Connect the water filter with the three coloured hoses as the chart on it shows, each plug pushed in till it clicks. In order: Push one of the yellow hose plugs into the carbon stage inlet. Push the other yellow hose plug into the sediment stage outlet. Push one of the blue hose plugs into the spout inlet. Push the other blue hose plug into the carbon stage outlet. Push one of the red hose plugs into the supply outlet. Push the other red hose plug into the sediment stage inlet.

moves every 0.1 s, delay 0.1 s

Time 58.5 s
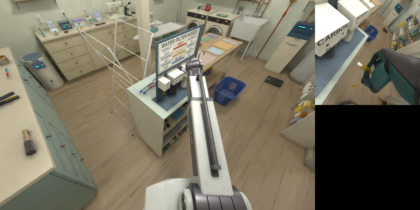C548 R564645416484598488573520566000t518536604i519560604m507532570r492529564l483531556e553594377 E500549

hold
hold
hold
hold
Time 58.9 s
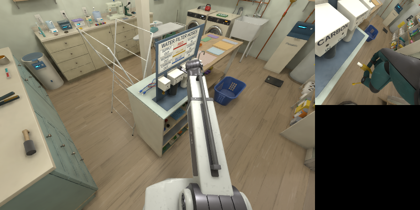C548 R564645416484598488573520566000t518536604i519560604m507532570r492529564l483531556e553594377 E500549

hold
hold
hold
R493503508500498500500
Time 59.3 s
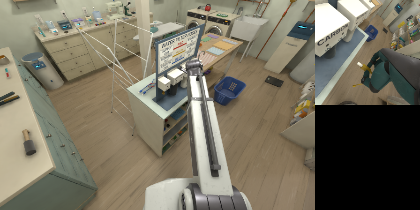C548 R564645416484598488573520566000t518536604i519560604m507532570r492529564l483531556e553594377 E500549

R485505515500496501500t502512493i502489493
R480505520
R480502521
R482500520
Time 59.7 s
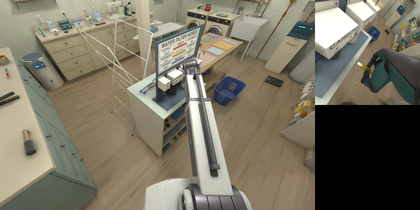C548 R558646421484598488570520568000t519535605i520560604m507532570r492529564l483531556e550596381 E500549

R484499518
R487500515
R490500512
R493500509
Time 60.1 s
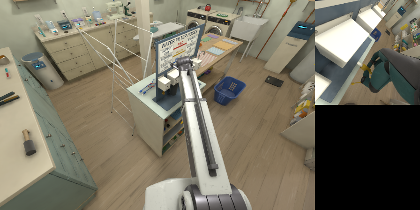C548 R551646428484598488570520568000t519535605i520559603m507532570r492529564l483531556e544595389 E500549

R495499507
R496499506
R496499505
R497499504
